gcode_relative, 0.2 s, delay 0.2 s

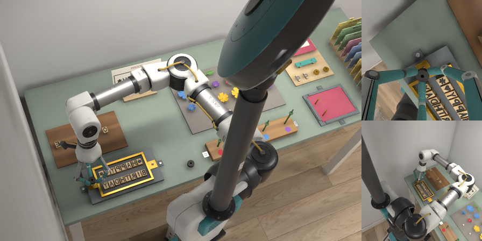R 394 168 55, -19 10 -98, 21 -97 -14, 20, tips 0 -15 198, 15 10 199, -15 9 199. Base. Camera -190 447 1572, 34 -39 -86, -61 -79 11

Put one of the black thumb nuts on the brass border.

G91 G1 X0.3 Y-0.5 Z-2.8 A0.0 B0.0 C0.0 S5.2
